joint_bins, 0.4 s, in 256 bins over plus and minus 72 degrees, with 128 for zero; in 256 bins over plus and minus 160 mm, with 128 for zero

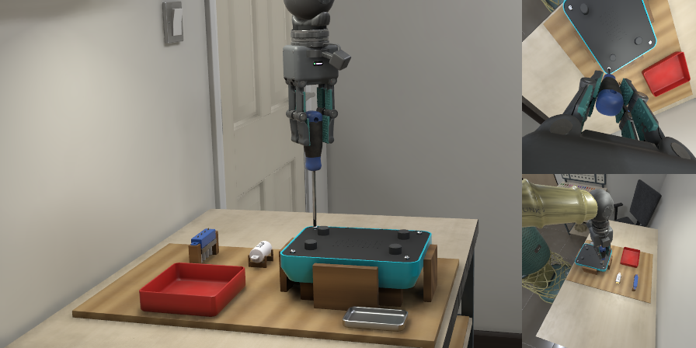R joints 147 20 45 102 -39 -70 103, 676 -38 1110, 1 0 -100, 80 61 0, 31. Torso joints 526. Base. Camera 394 1362 1339, 25 -95 -20, -97 -25 -4

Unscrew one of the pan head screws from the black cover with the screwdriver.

115 137 146 128 114 117 50 0 128 128 128 128
